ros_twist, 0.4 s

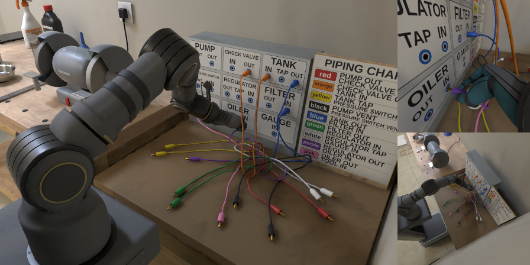R 646 -6 60, 71 0 -71, 0 -100 0, 4, tips 12 27 104, 13 49 106, 6 38 53. Base. Camera -118 -407 550, 69 51 -51, 59 -81 -1

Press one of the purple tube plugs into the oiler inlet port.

twist: {linear: {x: 0.008, y: 0.004, z: 0.003}, angular: {x: 0.00, y: 0.00, z: 0.00}}
gripper: {position: 0.000}
thumb: {thumb_x: 0.001, thumb_y: 0.008, thumb_z: -0.001}
index: {index_x: 0.001, index_y: -0.008, index_z: -0.003}
middle: {middle_x: 0.000, middle_y: 0.000, middle_z: 0.000}
cmd_vel: {linear: {x: 0.000, y: 0.000}, angular: {z: 0.000}}
